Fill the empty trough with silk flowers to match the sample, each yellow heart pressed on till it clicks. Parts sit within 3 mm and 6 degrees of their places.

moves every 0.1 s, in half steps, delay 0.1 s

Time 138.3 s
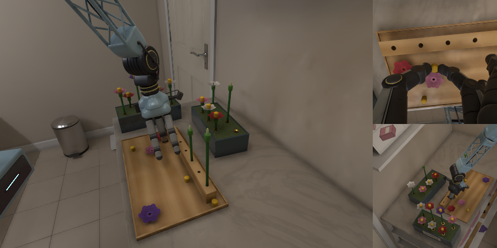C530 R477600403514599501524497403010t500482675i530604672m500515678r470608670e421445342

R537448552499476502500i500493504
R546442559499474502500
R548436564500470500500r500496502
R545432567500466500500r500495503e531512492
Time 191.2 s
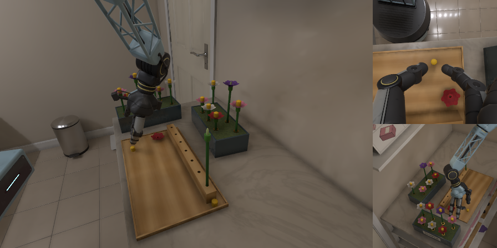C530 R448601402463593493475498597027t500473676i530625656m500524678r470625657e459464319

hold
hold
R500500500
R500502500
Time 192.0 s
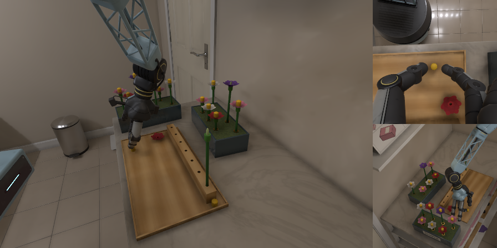C530 R447606402463593492475498597027t500473676i530625657m500524678r470625657e461466321

R500530500
R501522498t500502500m500499500
R500514500t500505500m500495500
R500506500t500509500m500492500
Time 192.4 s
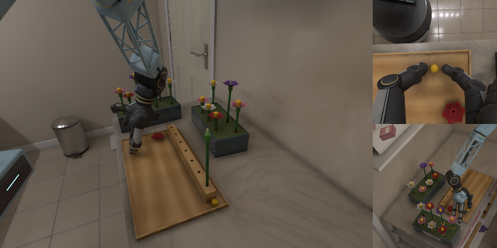C530 R447611402463593492474498597024t500475676i530625657m500523678r470625657e463469323

Rt500505500m500496500
Rt500505500m500495500
Rt500502499i500499501m500498499
Rt500505498i500496503m500493498r500497503
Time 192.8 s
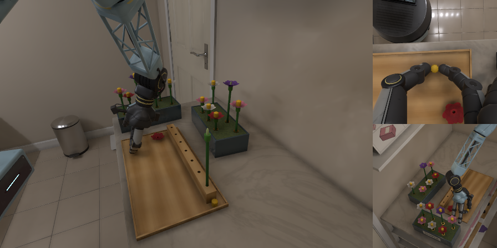C530 R447611402463593492474498597014t500480676i530625657m500517678r470625657e463468323

R500498500t500507497i500493506m500490496r500493506
R502486501t500504499i500493506m500494498r500493506
R504470499i500492506r500492506
R515456498500502500500i500492506r500492506
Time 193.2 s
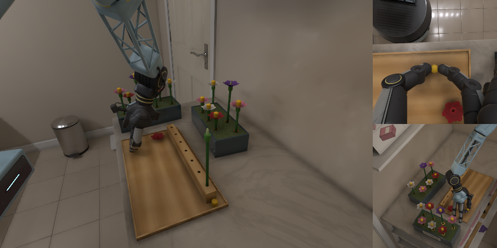C530 R447608402463593492475498597011t500481676i530617664m500516677r470617663e462467321

R532450499499504502500i500492506r500492506
R556448501498508506500i500492505r500493505
R577446505498512508500t500505498i500494504m500494498r500495503e519510470
R588444511500514508500t500506498i500494503m500492497r500496502e522516475
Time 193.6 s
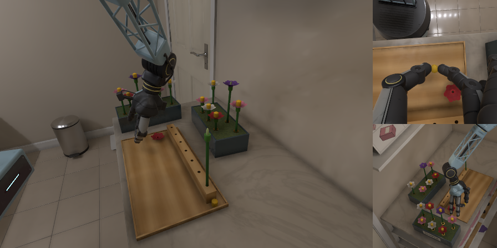C530 R458597402460592494480498598011t500481676i530607670m500516677r470608670e462465316

R589442517500516508500t500507498i500493504m500491497r500495503e518516487
R588440521498516508500t500507497i500494503m500489496r500493504e516516496
R589440523498516506500t500508497i500494503m500488495e516518502
R592440522498516506500i500495502m500487495r500496502e517522505
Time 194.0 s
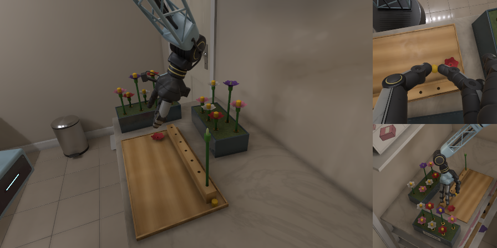C530 R477584406455589499492498600010t500482675i530600674m500516677r470601674e465469314

R592442522499516504500t500508497i500495502r500497501e517524507
R593444518499518504500r500497501
R591444516501518504500r500497501
R591444516501516502500r500496501
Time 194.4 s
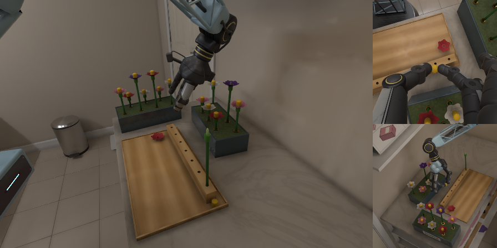C530 R497571410452588505505498600010t500482675i530595676m500515677r470597675e469474316

R591444516499516502500
R589440517499516502500
R589438515499516502500
R590440513500518500500
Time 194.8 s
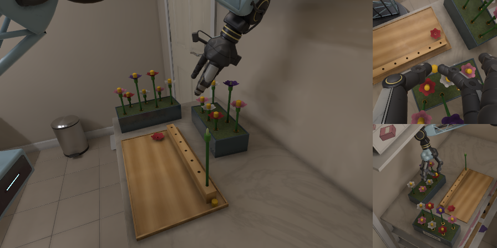C530 R517558413452587510517498599010t500482675i530595676m500515677r470594676e473481322

R590446513501520498500
R592458514498526493500
R588474513496530491500
R568492511495528488500
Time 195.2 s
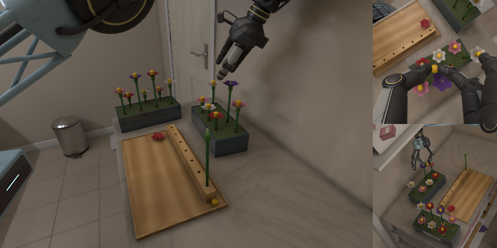C530 R536548416457589518535498594010t500482675i530595676m500515677r470594676e476491331

R546502507496524486500
R526506503495518488500
R512506501496512491500
hold
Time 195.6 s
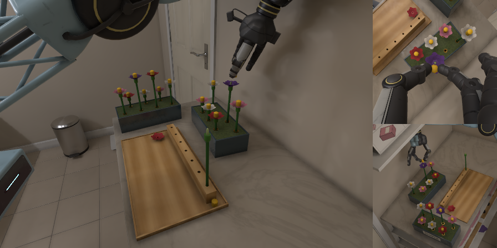C530 R543549417467592520547498588010t500482675i530595676m500515677r470594676e475490332

R500500500t500506498i500499501m500491497r500500501
Rt500503499i500501500m500495498r500502500
Ri500503498r500504499
R498500499i500505498r500505498
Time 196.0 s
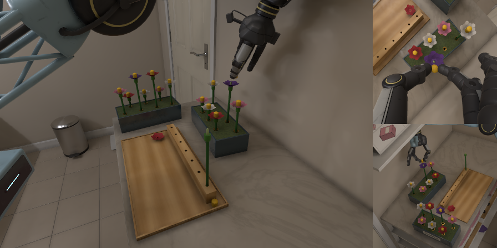C530 R543549417468593520548498588011t500482675i530596676m500516677r470597676e475489331

R490508506i500505498r500505497
R482514512
R485514510i500502499
R495512503
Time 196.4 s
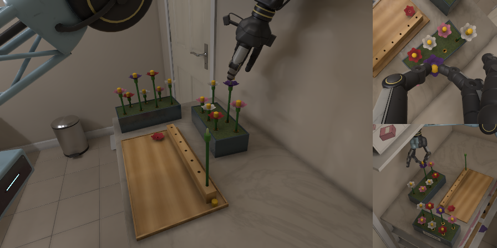C530 R541551419468593520548497588011t500482675i530601674m500516677r470601673e474488331

R501512498
R501510498t500502499m500495498r500501500
R498510499t500501500m500498500r500501500
R500510500t500501500i500499500m500499500r500499500
